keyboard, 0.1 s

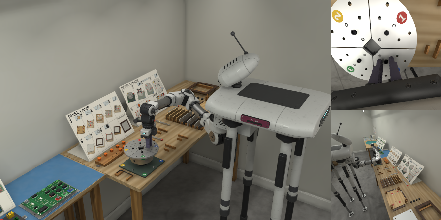R -114 1076 1719, 0 100 -1, 36 1 93, 17. Base. Camera 2063, -1 45 89, 100 2 0

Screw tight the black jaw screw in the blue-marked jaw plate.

> q13 x1
